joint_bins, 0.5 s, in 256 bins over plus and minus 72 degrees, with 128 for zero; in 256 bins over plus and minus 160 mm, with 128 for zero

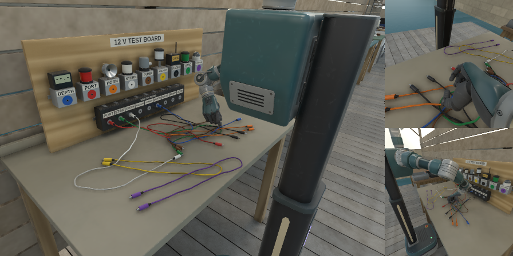R joints 74 60 -111 84 -63 85 82, 343 -325 59, -36 -27 -89, -54 84 -4, 14, tips 18 26 107, 17 67 108, 6 43 75, -10 40 66, -21 39 60. Torso joints 757. Base. Camera -170 574 557, 53 -71 -46, -78 -62 5

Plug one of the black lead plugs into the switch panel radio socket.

120 135 130 124 139 120 128 38 128 128 128 128 128 128 128 128 128 128 128 128 128 128 128 128 128 128 128
